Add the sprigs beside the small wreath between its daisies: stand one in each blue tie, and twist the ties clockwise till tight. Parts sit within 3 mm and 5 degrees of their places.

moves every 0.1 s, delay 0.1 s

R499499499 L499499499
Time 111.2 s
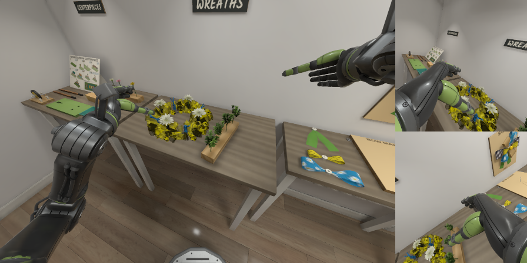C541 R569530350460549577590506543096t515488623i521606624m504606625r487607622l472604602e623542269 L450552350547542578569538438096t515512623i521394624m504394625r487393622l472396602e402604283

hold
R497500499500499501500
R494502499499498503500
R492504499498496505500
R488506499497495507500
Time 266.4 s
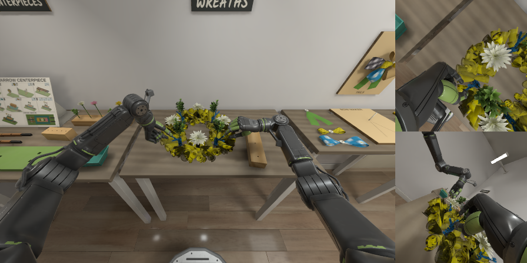C541 R533608366428569511430430484009t515529624i515565625m507543574r490540566l479539559e584596295 L462607366571570512570434472010t515471624i515435625m507456574r490460566l478461560e399580297

R484515500498500499500 L511512502501500498500
R485515502 L510513504t499496500i500505500
R491510504t500503500i500497500 L507509504t500496500i501505500
R495505503t500503500 L505506503t500496500i501505500
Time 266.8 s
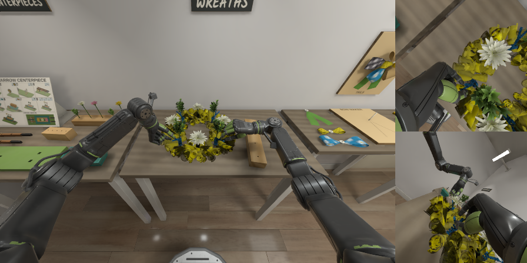C541 R529613367429570510430430485005t515533624i515562625m507543574r490540566l479539559e581597296 L465611368572568512569433472005t515468624i515439625m507456574r490460566l478461560e402583297

R497503501t500503500i500497500 L503503502t500496500i500505500
Rt500503500i501497500 L502500500t500496500i500505500
R499499499498503500500t500503500i501497500 L501499499503503500500t500496500i501505500
R500499499485516502500t500503500i501497500 L500499499516516503500t500496500i500500499
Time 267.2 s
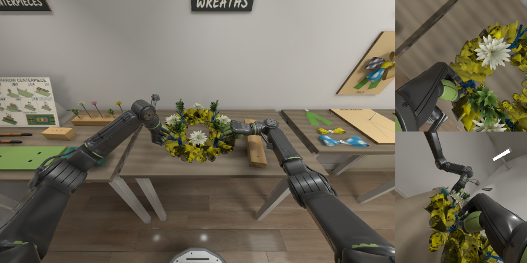C541 R527615368429570510430430485000t515536624i516559625m507543574r490540566l479539559e579597297 L467613369572569512569433472000t515463624i516444626m507456574r490460566l478461560e403584298

R501499499471529504500t500499500i500497500 L500499500531529505500t500499500i500501499
R501499498465535506500i500497500 L500499499538536506500t501495498i501506498r500500499l501500499
R500498498465535506500i500496500e528514464 L500499499538536506500t501493497i502510497m500500497r500500497l501500497
R500498499470530506500t500504499i500498499e534497475 L500499500532531505500
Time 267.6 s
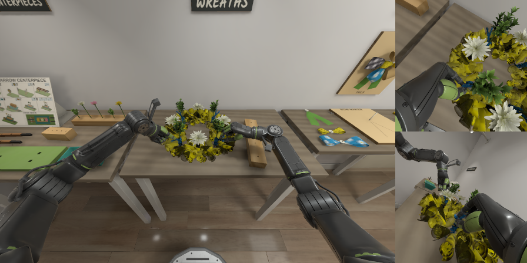C541 R527615368430571510436432535000t515536624i516556625m507543574r490540566l479539559e587606285 L467613369572569512553457426000t515461625i516445626m507456574r490460566l478461560e394587290

R500499500475525505500t501509498i501494498m500500497r500500498l500500498e537481485 L500498500527525504500i501508498m500500497r500500497e484500483
R501500500477523504500r500500497e535472493 L500498500525523504500t500495499i500505499m500500497r500500497l500500498
R501499499481520503500m500500497l501500497 L500498500521520503500t500497499i500503499m500500497l500500498
R500499498485515503500t500504499i500495498m500500497r500500497 L500499500516515502500m500500497r500499498e493493496
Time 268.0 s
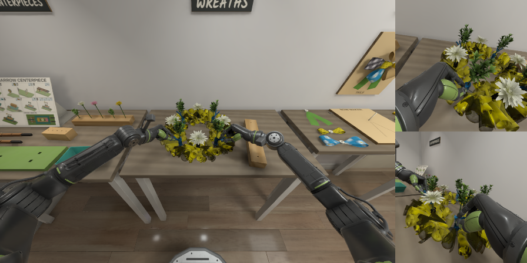C541 R527615369430570509464453581000t515540624i517553625m507543572r490540564l479539558e602600277 L467613370571569512517499401000t515461624i517448625m507456570r490460562l479461556e386587281

R500499499487513503500i501494498m500500497r500500497l501500498e512481503 L500499500514513502500l500499499
R500500499487513502500t501503499m500500497l500500498 L500499500514513502500
R500500498487512502500i501495498m500500497r500500497l500500498 L500499499514513502500
R500500498487512502500t501502499i500498499r500501498 L500499499513513502500i500502500m500500501
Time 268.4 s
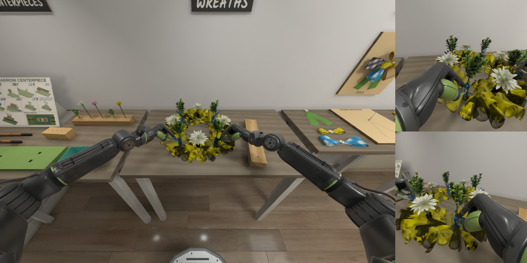C541 R527615369429570510484471594000t514541623i517553625m507543568r491540561l479539555e608592278 L467613370572569512495522403000t516461624i517449625m507456567r490459560l479460555e384584280

R500500498487513502500t501503499i500497499m500501498l500501499 L500499500513513502500
R500500499487513502500t501504499i500496499l500501499 L501499500514513502500e511526496
R500500499487513502500i500495498r499501499 L501499499515514502500e517535494
R500500499487513502500i501495498m500500499l500501499 L501499498514514503500t498496499i500502499e520533496
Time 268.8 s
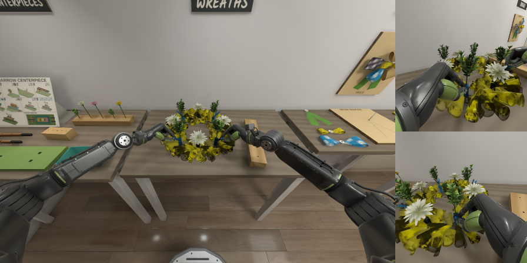C541 R527615368429570510504489599000t515541623i517554625m507544566r491540559l479540554e607592279 L467613370572569512476540412000t516461624i517449625m507456568r490459560l479460555e385588280

R501501499487513502500r499501499 L501499499514513503500t498495499i500503499m500500499
R501501498482517503500t501505499r500501499 L501499499519518503500i501504499r499499499l500500499e529529504
R500500498475524504500 L501499499527526504500t499495498m500500498e540528513
R499500499469529505500r500501499e480495525 L501500499532531505500t499494498i501506498r500499498
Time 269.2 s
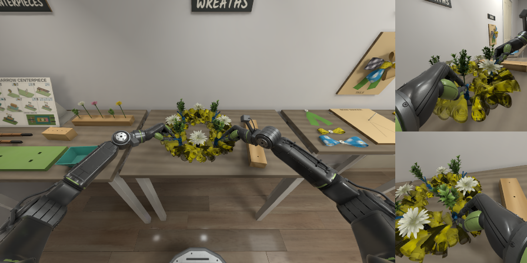C541 R528615368429570511526512596000t516541624i517554625m507544565r490541558l478541553e604594281 L467613370572569512456558431000t516459624i517449625m507456568r490459560l479460554e395601279

R499500499466533505500 L502499499536535506500m500500498l500500499
R500500498464535505500 L502498498534532506500i501507498
R500500498463535506500 L502498498520519503500t500495499
R499499498468531505500 Lm500499499l501499499
